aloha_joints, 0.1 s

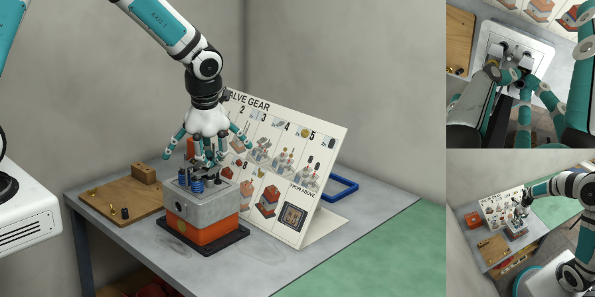R joints 8 20 116 13 37 105, 562 -31 197, 14 12 -98, -52 -83 -18, 11, tips 0 -13 146, 98 -32 141, 11 6 145, -1 15 145, -97 -31 141. Torso joints 744. Base. Camera -162 -920 755, 59 69 -42, 75 -66 -1
[0.132, 0.353, 2.019, 0.226, 0.650, 1.833, 0.07, 0.000, -0.013, 0.146, 0.098, -0.032, 0.141, 0.011, 0.006, 0.145, -0.001, 0.015, 0.145, -0.097, -0.031, 0.141, 0.744, 0.000, 0.000, 0.000]

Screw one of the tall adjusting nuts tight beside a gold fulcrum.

[0.135, 0.350, 2.022, 0.232, 0.650, 1.764, 0.00, 0.000, -0.002, 0.140, 0.097, -0.032, 0.142, 0.003, 0.001, 0.141, 0.001, 0.006, 0.141, -0.096, -0.031, 0.141, 0.744, 0.000, 0.000, 0.000]
